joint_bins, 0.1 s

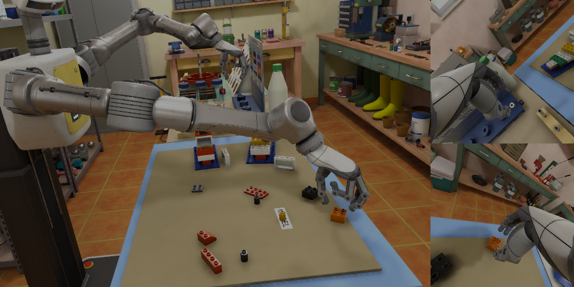R joints 77 54 -91 59 66 -50 69, 853 -462 58, 1 1 -100, 86 -51 0, 45, tips 14 20 134, 26 82 135, 7 82 135, -11 43 71. L joints 96 77 -92 115 74 -52 55, 684 272 228, 0 0 -100, -98 21 0, 44, tips 14 -21 134, 26 -81 135, 7 -81 135, -11 -44 71. Torso joints 678. Base. Camera 575 -1170 520, 0 93 -37, 99 -4 -9

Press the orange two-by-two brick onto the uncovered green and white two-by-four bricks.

126 127 128 127 126 130 129 116 128 128 128 128 128 128 128 128 128 128 128 128 128 128 128 128 128 128 128 108 128 128 128 128 128 128 128 128 128 128 128 128 128 128 128 128
